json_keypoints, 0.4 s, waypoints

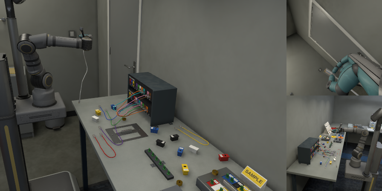R 334 65 518, -39 92 7, 92 40 -2, 2, tips 15 27 91, 15 47 92, 5 38 53. Base. Camera -11 -1476 706, 44 82 -36, 89 -45 5
{"arm": {"points": [381.2, -44.9, 509.2, 323.6, 60.5, 518.4, 344.2, 69.4, 518.0], "thumb": [14.6, 27.4, 90.5], "index": [15.4, 47.1, 91.8], "middle": [5.2, 37.8, 52.5]}, "base": [0.0, 0.0, 0.000]}

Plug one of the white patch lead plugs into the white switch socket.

{"arm": {"points": [463.3, -90.8, 533.2, 436.3, 26.3, 526.7, 456.1, 29.2, 526.6], "thumb": [17.8, 43.0, 82.5], "index": [18.7, 33.1, 82.0], "middle": [5.2, 37.9, 52.5]}, "base": [-0.1, 0.1, 0.000]}
